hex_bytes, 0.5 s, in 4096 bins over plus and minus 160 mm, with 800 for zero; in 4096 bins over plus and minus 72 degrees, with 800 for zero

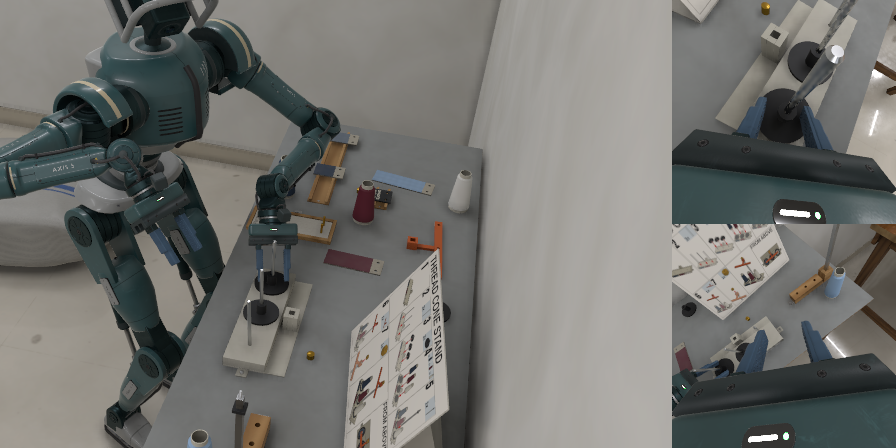R -193 987 1186, 57 70 -43, -60 0 -80, 48. L -27 1235 1416, 9 72 -69, -99 0 -13, 48. Base. Camera 1283, 6 60 80, 100 -9 0

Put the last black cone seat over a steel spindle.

8008008008008008008FF8099284D08008008008F8800800800
